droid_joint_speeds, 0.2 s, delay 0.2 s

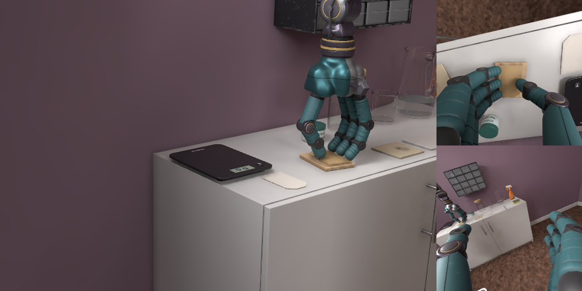R joints 31 57 14 101 66 57 -49, 716 -11 226, 24 96 -14, 92 -27 -28, 202, tips 0 -119 232, 37 116 235, 0 116 235, -37 116 235. L joints 44 40 -42 98 37 35 -114, 223 834 42, 0 0 -100, -98 20 0, 35, tips 0 31 230, 37 -33 234, 0 -33 234, -37 -33 234. Torso joints 155. Camera -1078 -353 583, 59 75 -30, 79 -62 2

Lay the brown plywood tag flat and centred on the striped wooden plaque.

[0.00, 0.00, 0.00, 0.00, 0.00, 0.00, 0.00, 0.00, 0.000, 0.000, 0.000, 0.000, 0.000, 0.000, 0.000, 0.000, 0.000, 0.000, 0.000, 0.000, -0.01, -0.03, -0.02, 0.00, -0.02, 0.02, 0.02, 0.90, 0.000, 0.000, 0.000, 0.000, 0.000, 0.000, 0.000, 0.000, 0.000, 0.000, 0.000, 0.000, 0.000]
